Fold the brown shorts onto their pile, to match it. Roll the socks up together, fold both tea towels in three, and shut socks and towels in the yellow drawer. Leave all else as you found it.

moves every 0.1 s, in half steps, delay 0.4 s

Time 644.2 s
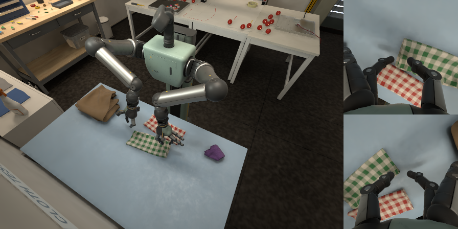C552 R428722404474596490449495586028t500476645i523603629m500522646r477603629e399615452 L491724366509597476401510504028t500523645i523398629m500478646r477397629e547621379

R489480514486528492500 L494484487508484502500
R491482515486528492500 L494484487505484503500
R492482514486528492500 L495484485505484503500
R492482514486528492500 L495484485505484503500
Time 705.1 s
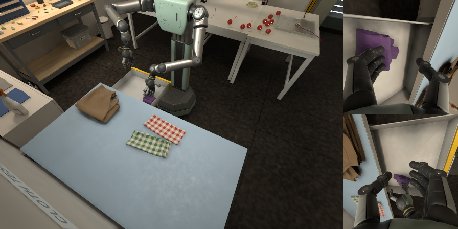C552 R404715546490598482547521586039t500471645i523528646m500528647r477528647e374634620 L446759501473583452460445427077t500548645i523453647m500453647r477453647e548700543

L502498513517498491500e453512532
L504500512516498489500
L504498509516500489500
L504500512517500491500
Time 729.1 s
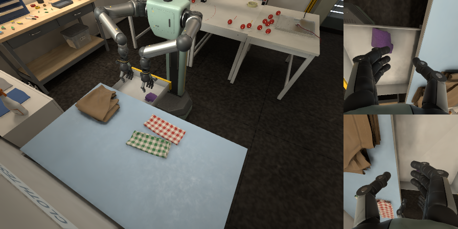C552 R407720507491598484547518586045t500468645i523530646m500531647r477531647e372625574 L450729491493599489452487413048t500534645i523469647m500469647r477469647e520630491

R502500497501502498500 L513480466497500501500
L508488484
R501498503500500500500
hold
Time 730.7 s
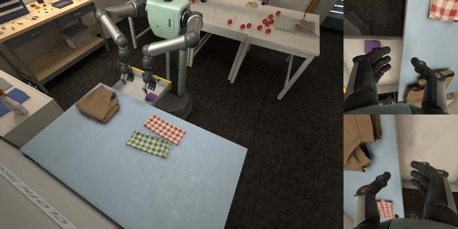C552 R409721504492599485548517586045t500468645i523530646m500531647r477531647e375626571 L455721479492598485453483414046t500533645i523469646m500470647r477470647e529624489

B508548499
B509554498
B510560498
B511563498
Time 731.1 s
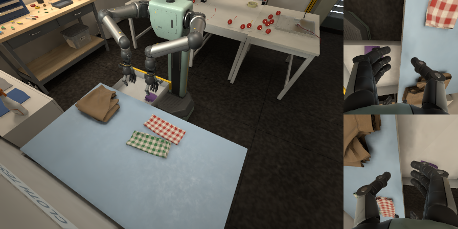C552 R418721497492599485548517586045t500468645i523530646m500531647r477531647e385626564 L464721471492599485452483414046t500533645i523469646m500470647r477470647e538624482

B511566498
B511566499
B511565499
B511562498
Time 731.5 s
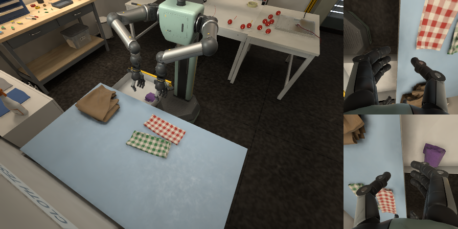C552 R438721481492598485548517586045t500468645i523530646m500531647r477531647e405626548 L483721455492598485452483414046t500533645i523469646m500470647r477470647e558624465

B510558498
B508552499
B507544499
B506535499
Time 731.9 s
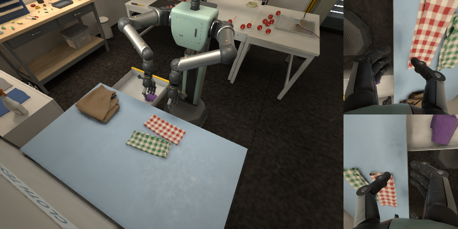C552 R460721463491599485549517586045t500468645i523530646m500531647r477531647e427626531 L506721437491598485451483414046t500533645i523469646m500470647r477470647e579624447

B505526499
B503516499
hold
hold
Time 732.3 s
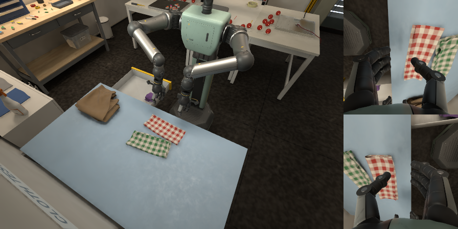C552 R476721451491598485549517585045t500468645i523530646m500531647r477531647e442626519 L521721425491598485451483414046t500533645i523469646m500470647r477470647e594624435

R498500503 L498498503 B500500500
R496508495 L496508495
R496520484503500499500 L493520484503500499500
R490532478505498499500 L488532477505498499500
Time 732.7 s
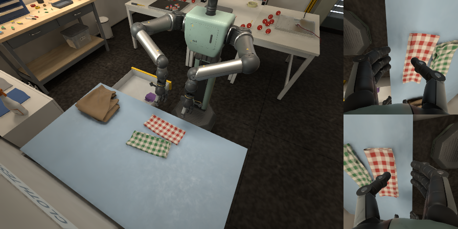C552 R478721449491599485549517585045t500468645i523530646m500531647r477531647e445626517 L523721422491599485451483415046t500533645i523469646m500470647r477470647e597624432

R485542475505498496500 L482540473505498496500
R485546475505498496500 L479546476505498496500
R486546477505498496500 L481544477504498498500
R487546478504498498500 L487546478504498498500
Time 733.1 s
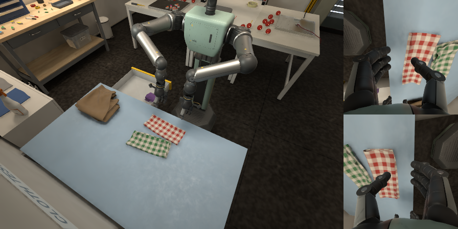C552 R476727445492599488549514586045t500468645i523530646m500531647r477531647e447628514 L521727418493599488452486414046t500533645i523469646m500470647r477470647e595627432

R491546480504498498500 L486546480507500497500
R490546482507500497500 L487546483507500497500
R490546485507500497500 L489546484507500497500
R495538490505500496500 L493538489504500498500
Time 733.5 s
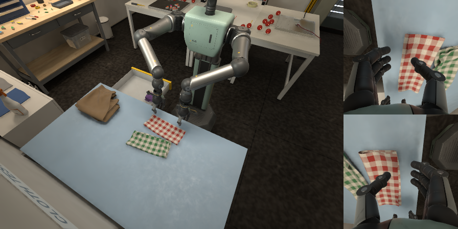C552 R473736440495600491548510587045t500468645i523530646m500531647r477531647e452635510 L518736414495599491452490413046t500533645i523469646m500470647r477470647e586634434

R497526493 L495524492503500499500
R498510499500500500500 L498512499
R502502501 L502502501
R501498503500500500500
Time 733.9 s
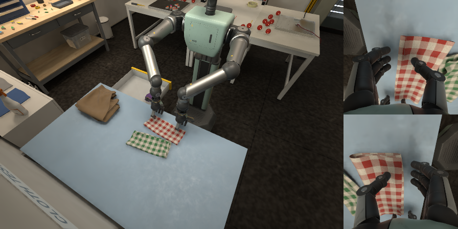C552 R471746436498600496548504588045t500468645i523530646m500531647r477531647e458642505 L515746410498600496452496412046t500533645i523469646m500470647r477470647e578641437

hold
hold
hold
R502500501 L501500503
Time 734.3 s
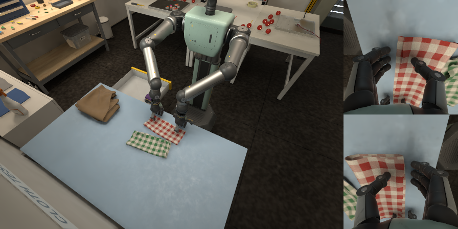C552 R471748436499600496548504588045t500468645i523530646m500531647r477531647e459643504 L515748409498600497452496412046t500533645i523469646m500470647r477470647e577642437

hold
L502502501
R501500503 L502502501
L502502504
hold
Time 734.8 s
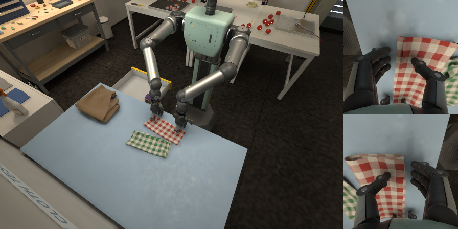C552 R471748436499600497548504588045t500468645i523530646m500531647r477531647e459643504 L515748409498600497452496412046t500533645i523469646m500470647r477470647e577642437

L501500503
R501500503 L502502501
hold
hold
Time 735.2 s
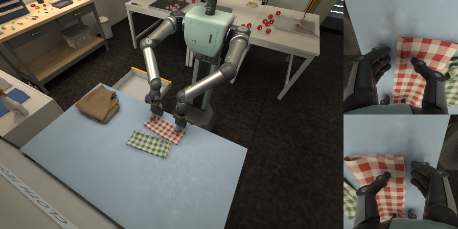C552 R471748436499600497548504588045t500468645i523530646m500531647r477531647e460643504 L515749409498600497452496412046t500533645i523469646m500470647r477470647e577643437

hold
R502498501503500499500 L501500503501500498500
R502498501507500497500 L500500500506500494500
R501500503509500496500 L500498500510500495500
R499500502512500496500 L500498500510500495500
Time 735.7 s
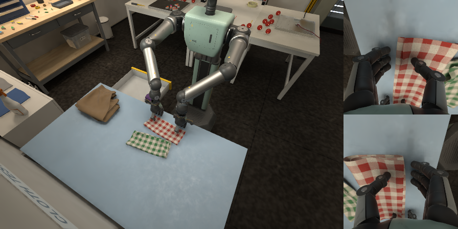C552 R471749436499600497548504588045t500468645i523530646m500531647r477531647e460644504 L515749409498600497452496412046t500533645i523469646m500470647r477470647e577643438

R499500502509500496500 L502500501508500495500
R501500503 L502502501
hold
L502502504
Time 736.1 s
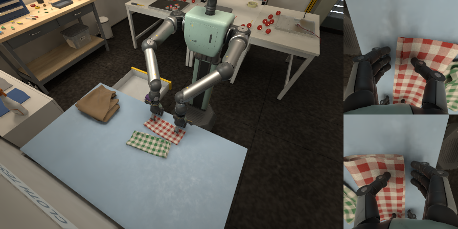C552 R471749436502600503548497588045t500468645i523530646m500531647r477531647e465645501 L514749409502600503452503412045t500532645i523469646m500470647r477470647e571644440

L502500504
hold
hold
hold
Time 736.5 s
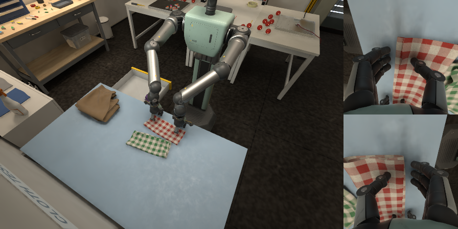C552 R471749436502600505548495588045t500468645i523530646m500531647r477531647e467645500 L514749409503600504452505412045t500532645i523469646m500470647r477470647e569645441

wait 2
R503500507 L504500505
R505500510t500499500 L507500511t500501501
R507500516 L510500518
R511500521 L514500523
R513500524 L517500526
R514500527t500501500 L517500529t500499500
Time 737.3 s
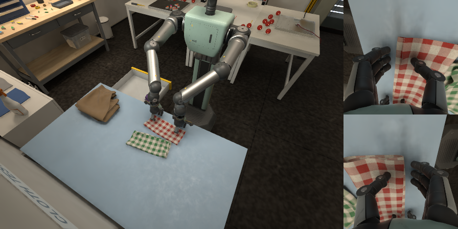C552 R471749436502600504548495588045t500467645i523530646m500531647r477531647e466645500 L515749410503600504452505413046t500533645i523469646m500470647r477470647e570644441

R514500527 L518500532
R514500527 L518500532
R514500527 L518500532
R514500527t500502500 L519500530t500498499
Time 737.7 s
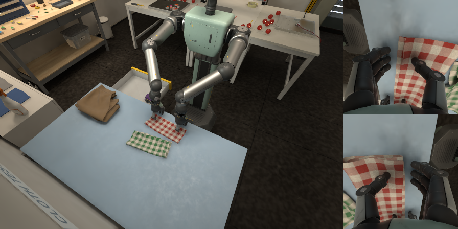C552 R474749441502600504548495588046t500467645i523530646m500531647r477531647e461644503 L518749415503600504452505413046t500533645i523469646m500470647r477470647e576643438

R514500527 L518500532
R514498527 L517500529
R512500523 L515498525
R509500517 L512498519
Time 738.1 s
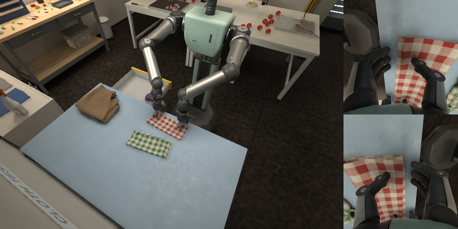C552 R476749446502600504548495588046t500467645i523530646m500531647r477531647e457644506 L521749420503600504452505413046t500533645i523469646m500470647r477470647e582643436

R507500511 L506500513
hold
Rt500501499
hold
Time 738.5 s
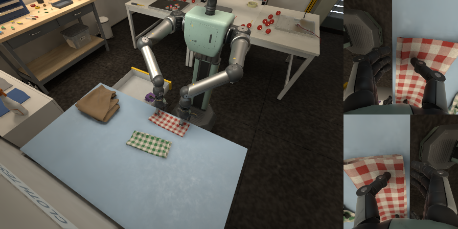C552 R479749450502600504548495588045t500468645i523530646m500531647r477531647e454644509 L524749426503600504452505413044t500532645i523469646m500470647r477470647e586643434

hold
R503502507493500503500 L505502508492498505500t500501501
R506506513483500509500 L507504511485498510500
R509508517477500512500t500500501 L510506515478500513500
R510510518473500514500 L510508518473500514500
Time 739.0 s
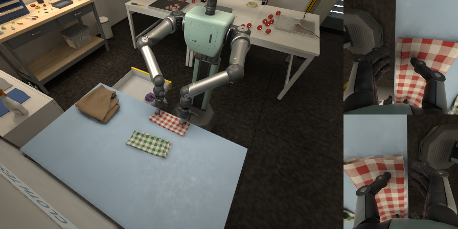C552 R479749450502600504548496588044t500469644i523530646m500531647r477531647e454644509 L524749426502600503452504412044t500531644i523469646m500470647r477470647e586643434

R509510517472500516500 L509510517472500516500
R509510517472500516500 L509510517472500516500t500499500
R509510517472500516500 L510510515472500516500
R510510515472500516500 L508510514472500516500
